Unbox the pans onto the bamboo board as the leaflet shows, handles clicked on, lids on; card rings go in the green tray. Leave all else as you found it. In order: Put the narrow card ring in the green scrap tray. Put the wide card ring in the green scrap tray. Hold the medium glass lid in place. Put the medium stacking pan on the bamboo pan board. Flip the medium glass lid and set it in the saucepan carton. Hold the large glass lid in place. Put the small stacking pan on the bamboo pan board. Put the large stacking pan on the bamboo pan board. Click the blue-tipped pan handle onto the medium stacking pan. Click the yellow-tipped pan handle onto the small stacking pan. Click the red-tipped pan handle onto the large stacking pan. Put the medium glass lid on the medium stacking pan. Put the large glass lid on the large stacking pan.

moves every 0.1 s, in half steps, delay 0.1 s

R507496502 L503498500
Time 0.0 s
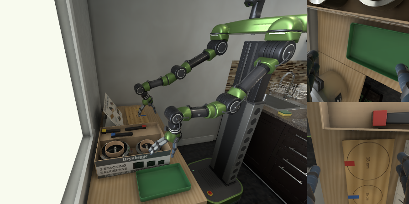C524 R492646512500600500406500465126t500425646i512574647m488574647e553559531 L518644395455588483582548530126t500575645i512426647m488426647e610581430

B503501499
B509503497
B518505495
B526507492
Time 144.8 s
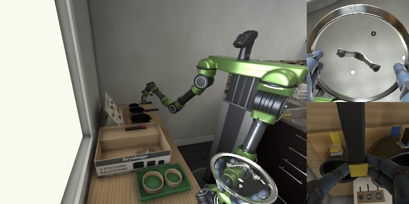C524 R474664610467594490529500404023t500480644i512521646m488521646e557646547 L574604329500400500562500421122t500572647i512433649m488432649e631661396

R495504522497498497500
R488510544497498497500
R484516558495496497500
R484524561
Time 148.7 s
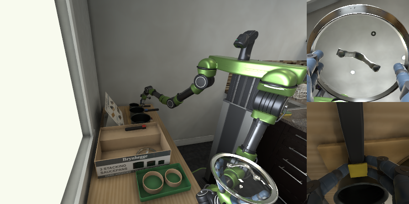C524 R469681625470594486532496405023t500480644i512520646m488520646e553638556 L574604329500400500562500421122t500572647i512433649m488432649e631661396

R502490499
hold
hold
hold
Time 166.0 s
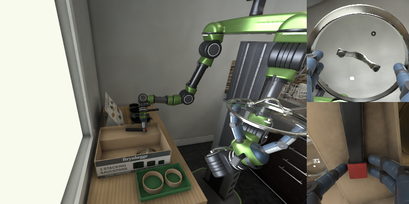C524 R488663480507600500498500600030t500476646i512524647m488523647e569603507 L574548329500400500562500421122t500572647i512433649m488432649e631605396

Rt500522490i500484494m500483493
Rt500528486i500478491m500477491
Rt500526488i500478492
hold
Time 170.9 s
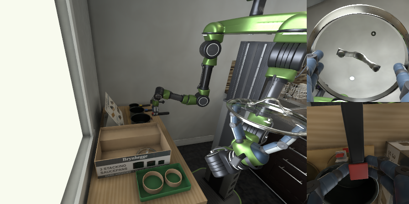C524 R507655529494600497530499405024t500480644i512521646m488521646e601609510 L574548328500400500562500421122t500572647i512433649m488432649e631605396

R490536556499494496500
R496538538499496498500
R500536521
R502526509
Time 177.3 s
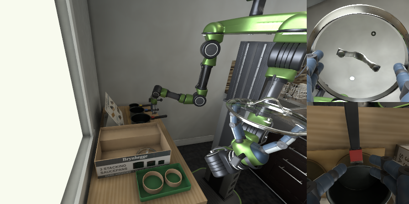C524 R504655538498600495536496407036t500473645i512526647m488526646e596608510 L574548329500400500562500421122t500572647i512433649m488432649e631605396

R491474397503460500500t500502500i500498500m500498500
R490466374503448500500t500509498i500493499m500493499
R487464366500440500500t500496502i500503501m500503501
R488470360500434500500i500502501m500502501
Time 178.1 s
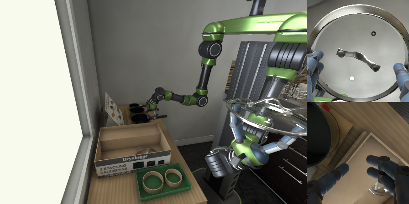C524 R499648489500600499588500453029t500476645i512523647m488523646e596608509 L574548329500400500562500421122t500572647i512433649m488432649e631605396

R486534361500456500500
R486542361498462501500
R486546364498466501500
R489548370498470501500
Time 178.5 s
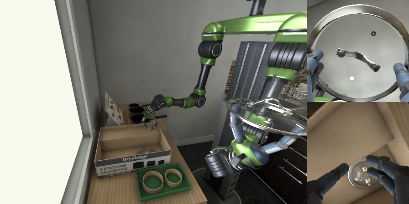C524 R497654467500600500597500475029t500476645i512523647m488523646e591608505 L574548328500400500562500421122t500572647i512433649m488432649e631605396

R489546380500474500500
R493538406499482498500
R495526433497488500500
R497514466
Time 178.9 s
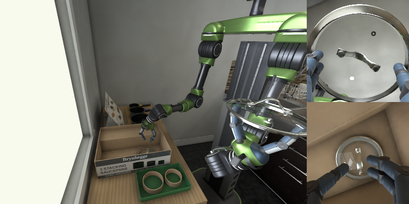C524 R495663445500600501600500490029t500476645i512523647m488523646e582606496 L574548328500400500562500421122t500572647i512433649m488432649e631605396

hold
R500500500
hold
hold
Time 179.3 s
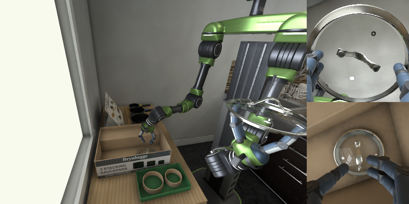C524 R495664443500600500600500491029t500476645i512523647m488523646e581605495 L574548328500400500562500421122t500572647i512433649m488432649e631605396

R502514496500498500500
R501530489
R500552482
R500564479500498500500
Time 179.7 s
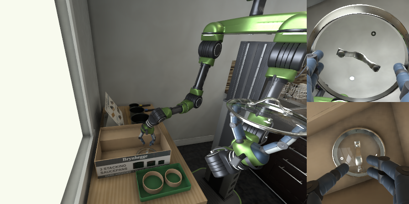C524 R495667442500600500600500492029t500476645i512523647m488523646e581605495 L574548328500400500562500421122t500572647i512433649m488432649e631605396

R500570482
R501564489498498501500
R500548494
R502532499
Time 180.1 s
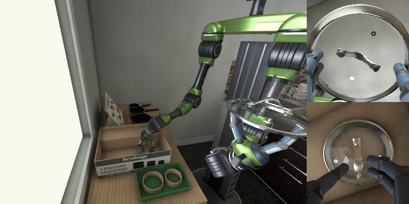C524 R495680439500600500600500493029t500476645i512523647m488523646e578604491 L574548328500400500562500421122t500572647i512433649m488432649e631605396

hold
hold
hold
Rt500503500i500496500m500497500
Rt500511500i500488500m500489500
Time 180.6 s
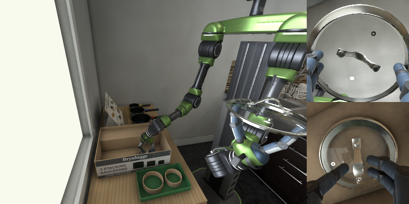C524 R495683438500600500600500493029t500476645i512523647m488523646e577604491 L574548328500400500562500421122t500572647i512433649m488432649e631605396

Rt500511500m500489500
Rt500502499i500498499m500498499
Rt500507497i500494498m500494498
Rt500501500i500499500m500499500
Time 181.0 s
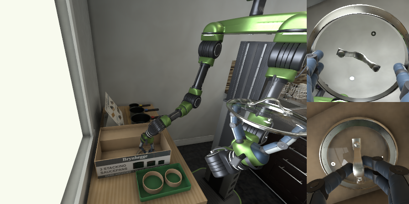C524 R495683438500600500600500493012t500485645i512514646m488514646e577604491 L574548328500400500562500421122t500572647i512433649m488432649e631605396

Rt500507499i500494499m500495499
Rt500510496i500491497m500492497
Rt500513494i500489495m500489496
R500494503t500510495
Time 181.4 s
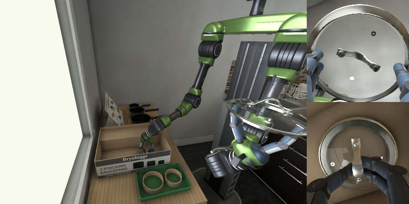C524 R495683438500600500600500493001t500491643i512509645m488510645e577604491 L574548328500400500562500421122t500572647i512433649m488432649e631605396

R500486503t500507497i500492497
R501472502i500495499
R501456502t500503499i500496499m500497499
R503434500t500502500
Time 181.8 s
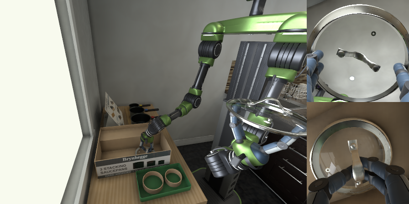C524 R495680438500600500600500493000t500496641i512505644m488505644e577604491 L574548328500400500562500421122t500572647i512433649m488432649e631605396

R501414502t500501501i500498500m500499500
R501394504t500500501i500499500m500499500
R501386510i500499500
R497390524502502499500t500499501i500499500m500500501
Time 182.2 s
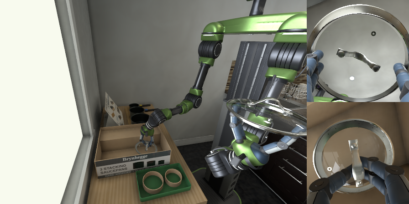C524 R495664439499600500600501493000t500495643i512506645m488506645e579605493 L574548328500400500562500421122t500572647i512433649m488432649e631605396

R493402541t500498501i500500501m500501501
R487420564500504500500t500498501i500501500
R482438584500506500500
R477456605500508500500t500499501
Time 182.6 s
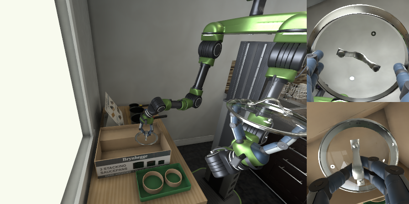C524 R493648447500600500600500491000t500492644i512507646m488508646e580605495 L574548328500400500562500421122t500572647i512433649m488432649e631605396

R474468617502510499500i500500501
R474474626500510500500m500501500
R472478627500512500500
R473482628500512500500
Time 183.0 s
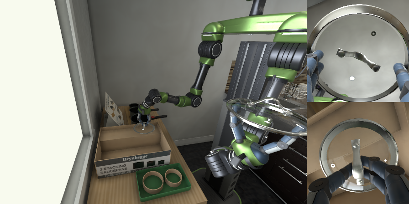C524 R488642468500600500599500485001t500491645i512509647m488509646e581606501 L574548328500400500562500421122t500572647i512433649m488432649e631605396

R472484627501512502500i500499499
R472486627501512502500t500500499m500499500
R473490628503512500500
R473492628502514499500
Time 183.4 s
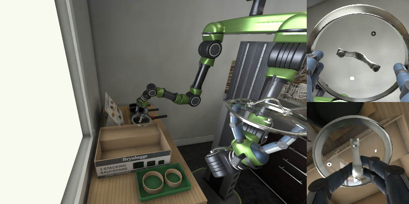C524 R482640491500600500597500478002t500490645i512509647m488510647e581607505 L574548329500400500562500421122t500572647i512433649m488432649e631605396

R475496627500514500500t500501500
R475498627501516502500
R475502627501516502500
R475506627501518502500
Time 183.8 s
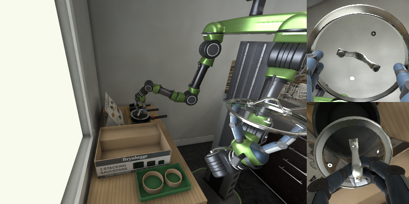C524 R477640514500600499595500469003t500489646i512509647m488510647e578606509 L574548329500400500562500421122t500572647i512433649m488432649e631605396

R475508627501518502500i500499500
R475510627501520502500
R475512627501520502500
R475512627503522500500
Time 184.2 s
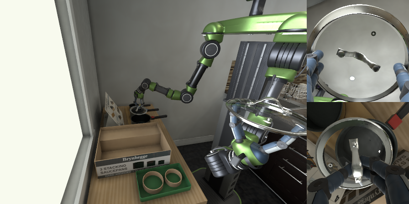C524 R471642538500600499591500458004t500489646i512510647m488510647e572604515 L574548329500400500562500421122t500572647i512433649m488432649e631605396

R476512626503522500500
R475508622501524502500
R475506619501522502500
R479500605501520502500
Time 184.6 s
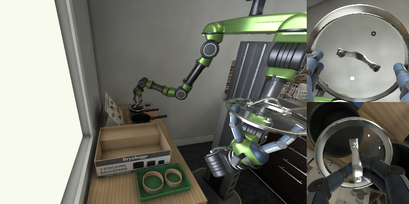C524 R465645564500600500583500444004t500489646i512510647m488510647e561599524 L574548329500400500562500421122t500572647i512433649m488432649e631605396

R483498588501516502500
R489496564501512502500
R492494543501508502500
R498492523
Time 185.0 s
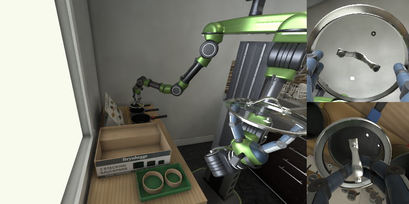C524 R462645576500600500578500437004t500489646i512510647m488510647e556595530 L574548329500400500562500421122t500572647i512433649m488432649e631605396

R501494507500502500500
hold
hold
hold
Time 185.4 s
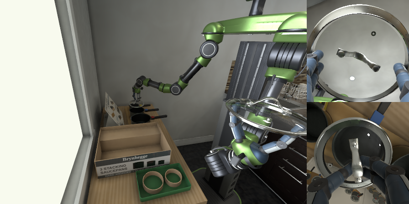C524 R462645578500600500577500436004t500489646i512510647m488510647e554594531 L574548329500400500562500421122t500572647i512433649m488432649e631605396

R503496500501500502500
R503498500
R504512499
R506528498
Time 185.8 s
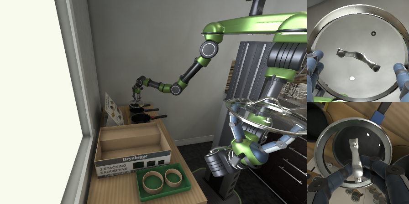C524 R462646578500600500577500436004t500489646i512510647m488510647e554594531 L574548329500400500562500421122t500572647i512433649m488432649e631605396

R507550496
R507560496
R507556496
R506542498
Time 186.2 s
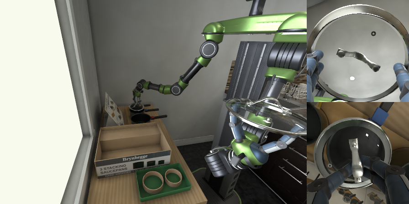C524 R462655578500600500577500436004t500489646i512510647m488510647e555594531 L574548329500400500562500421122t500572647i512433649m488432649e631605396

R504528499
R503518500
R503510500
R502506499
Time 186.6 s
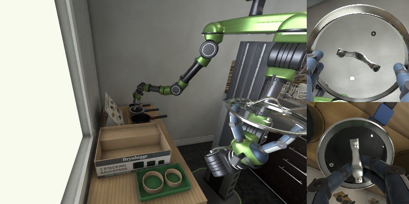C524 R463661578500600500577500436004t500489646i512510647m488510647e555594531 L574548329500400500562500421122t500572647i512433649m488432649e631605396

hold
hold
hold
R504498499t500501499 L504508502
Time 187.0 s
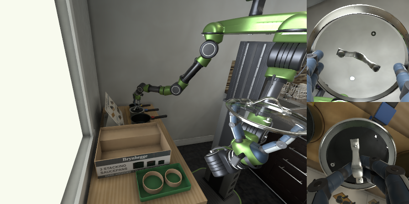C524 R462662578500600500577500436004t500489646i512510647m488510647e554594531 L574548329500400500562500421122t500572647i512433649m488432649e631605396

Rt500501500i500499500m500499500 L502520509500502500500
Rt500499500i500501500m500501500 L500538518500504500500
Rt500498500i500503500m500503500 L496550530500508500500
Rt500497500i500504500m500504500 L490558540500512500500
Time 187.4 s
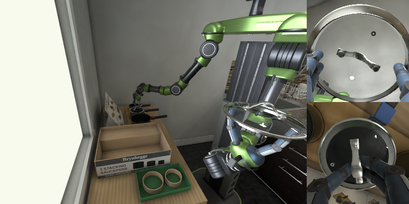C524 R463662578500600500577500436006t500487646i512510648m488511647e554594531 L573553331500400500560500420122t500572647i512433649m488432649e632605397

Rt500496500i500505500m500505500 L486560549500516500500
Rt500489500i500512500m500511500 L485552553500516500500
R503496500 L485540550500516500500
R503484500t500494499i500507499 L486524541498514501500
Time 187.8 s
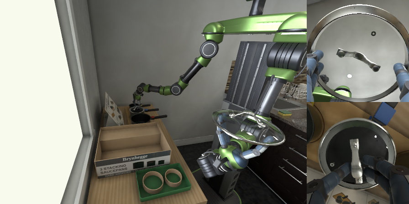C524 R463662578500600500577500436022t500479646i512518647m488519647e555594531 L570564340500400500553500415122t500572647i512433649m488432649e633606400

R504468499 L489510530498510501500
R505446496 L494502518500506500500
R505428488
R509416471500496500500
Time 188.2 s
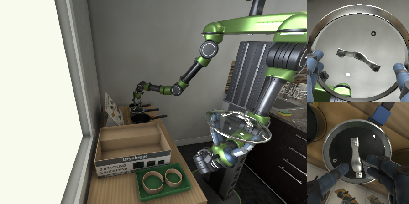C524 R463656577499600500577501436030t500476645i512523647m488523647e555595530 L568566345500400500547500412122t500572647i512433649m488432649e634606402

R516412452499492498500
R524420424499488498500 L504496499
R530432403499486498500
R534446383500482500500
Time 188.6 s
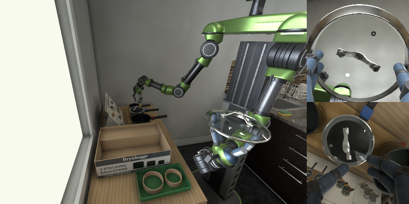C524 R466641567499600500580500440030t500476645i512523647m488523647e559598527 L568566345500400500547500412122t500572647i512433649m488432649e634606402

R535452372500480500500
R537456365499478498500
R536456364499478498500
R534456365499478498500
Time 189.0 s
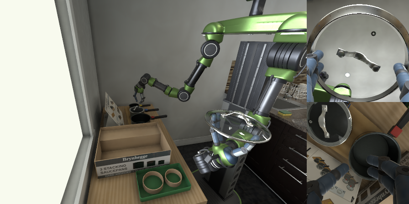C524 R472632544499600501587501451030t500476645i512523647m488523647e567602518 L568566345500400500547500412122t500572647i512433649m488432649e634606402

R533454366499480498500
R531452368499480498500
R531450368499480498500
R530450366499478498500
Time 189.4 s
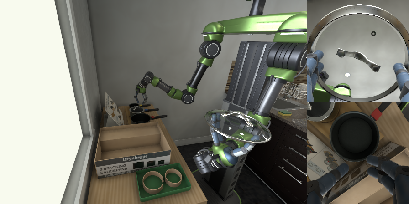C524 R477624520499600501593501462030t500476645i512523647m488523647e572604511 L568566345500400500547500412122t500572647i512433649m488432649e634606402

R530448366499478498500
R530448366499478498500
R530446369499478498500
R530444369497478500500
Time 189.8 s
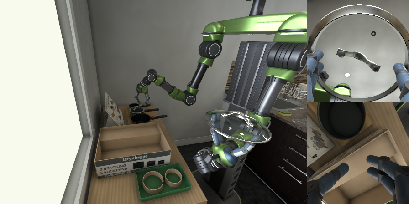C524 R483614495500600501597500476030t500476645i512523647m488523647e573604505 L568566345500400500547500412122t500572647i512433649m488432649e634606402

R530442369497478500500
R531442370499478498500
R532440372499478498500
R534438373499478498500
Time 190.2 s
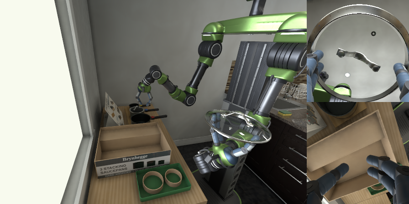C524 R488604471500600501599500489030t500476645i512523647m488523647e569602497 L568566345500400499547500412122t500572647i512433649m488432649e634606402

R534438373500478500500
R535438375500478500500
R536438377497478500500
R539436377497478500500
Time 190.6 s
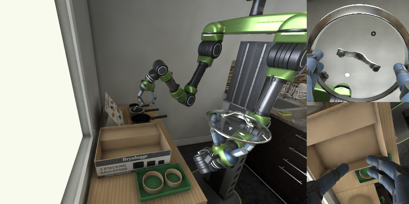C524 R494593448500600501600500503030t500476645i512523647m488523647e564598486 L568567345500400499547501412122t500572647i512433649m488432649e634606402

R540434378499478498500
R543434381500478500500
R546434381500476500500
R550434383497476500500
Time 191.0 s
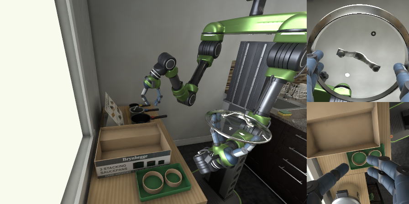C524 R502581425500600501598500517030t500476645i512523647m488523647e560590471 L568567345500400499547501412122t500572647i512433649m488432649e634606402

R554434385499476498500
R557434388499476498500
R559434388500476500500
R564434390498476501500
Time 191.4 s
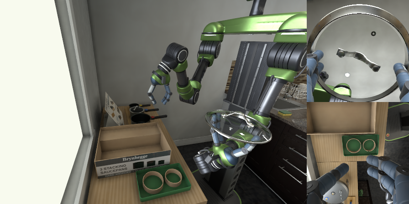C524 R511569403500600501595500533030t500476645i512523647m488523647e560581456 L568567345500400499547501412122t500572647i512433649m488432649e634606403

R568434394497476500500
R573434398497476500500
R578434401497476500500
R584436404497476500500
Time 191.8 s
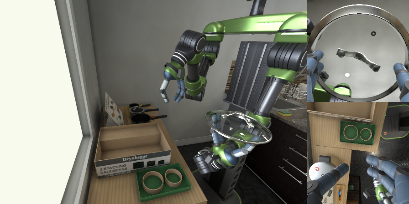C524 R524558383500600501588500547030t500476645i512523647m488523647e564569442 L568567345500400499547501412122t500572647i512433649m488432649e634606403

R588438409499476498500
R593440412500474500500
R600442417498474501500
R604444421497476500500
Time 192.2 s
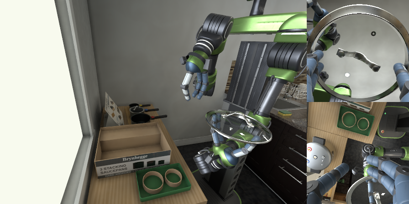C524 R540547365500600501580499560030t500476645i512523647m488523647e572557431 L568567345500400499547501412122t500572647i512433649m488432649e634606403

R603448430497478500500
R594454440499480498500
R580464452500482500500
R559472468500488500500
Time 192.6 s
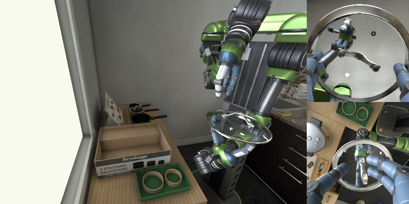C524 R558538352500600501571500571030t500476645i512523647m488523647e582546423 L568567345500400499547501412122t500572647i512433649m488432649e634606403

R541480480497492500500
R525488492497496500500
hold
hold
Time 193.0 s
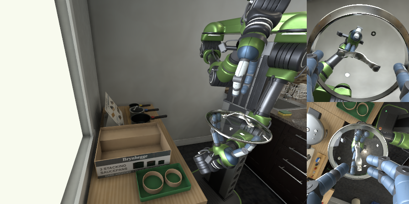C524 R565535348500600500567500574030t500476645i512523647m488523647e586541420 L568567345500400499547501412122t500572647i512433649m488432649e634606403

hold
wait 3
R501498507 L501494507
hold
hold
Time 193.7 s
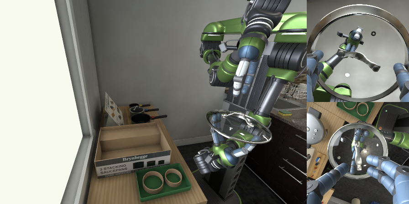C524 R565535348500600500567500574030t500476645i512523647m488523647e587541420 L568566345500400499547501412122t500572647i512433649m488432649e634606403

hold
hold
R506512500500498500500
R507530496
R512554492500498500500
